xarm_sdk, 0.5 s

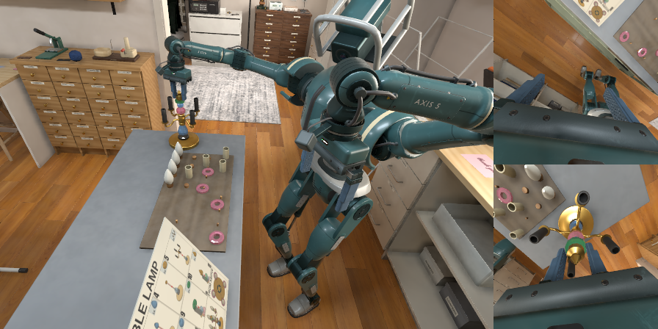R 480 -481 239, 0 0 -100, 68 -73 0, 37. L 370 348 402, 0 0 -100, 0 -100 0, 110. Base. Camera 688 653 763, -34 -71 -62, -92 40 5
right.set_servo_cartesian([480.3, -480.9, 238.5, -179.8, -0.2, 42.8])
right.set_gripper_position(285)
left.set_servo_cartesian([369.9, 348.2, 401.6, -180.0, -0.1, 0.1])
left.set_gripper_position(850)
base.move(0.0, 0.0, 0.0)

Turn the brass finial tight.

right.set_servo_cartesian([480.7, -481.4, 239.5, -180.0, -0.2, 104.2])
left.set_servo_cartesian([370.0, 348.3, 401.6, -180.0, 0.0, 0.1])
base.move(0.0, 0.1, 0.0)
